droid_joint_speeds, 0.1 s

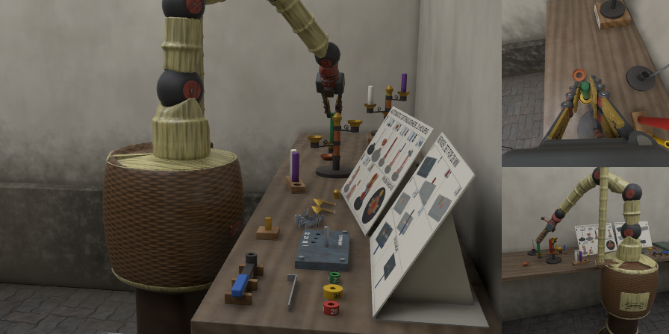R joints -63 4 48 81 63 27 90, 253 671 197, -12 64 -76, 99 17 -1, 20. Torso joints 263. Camera 945 -1457 499, -42 88 -22, 90 43 -1

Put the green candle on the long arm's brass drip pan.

[-0.01, 0.02, 0.06, -0.04, 0.08, -0.02, -0.08, 1.00, 0.000]
